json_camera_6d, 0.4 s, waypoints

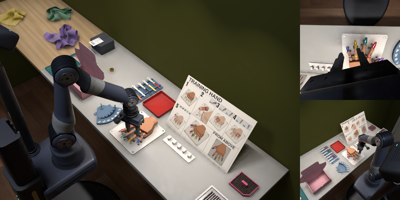R -82 155 1706, 5 74 67, -85 -32 41, 42. Base. Camera 1444, -1 -70 -72
{"arm": {"position": [-0.082, 0.155, 1.706], "rotation": [-0.519, 0.591, -0.618, -0.854, -0.319, 0.412], "gripper": 0.042}, "base": [0.000, 0.000, 0.000]}

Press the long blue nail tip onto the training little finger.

{"arm": {"position": [-0.121, 0.123, 1.674], "rotation": [-0.518, 0.588, -0.621, -0.855, -0.324, 0.406], "gripper": 0.099}, "base": [0.000, 0.000, 0.000]}
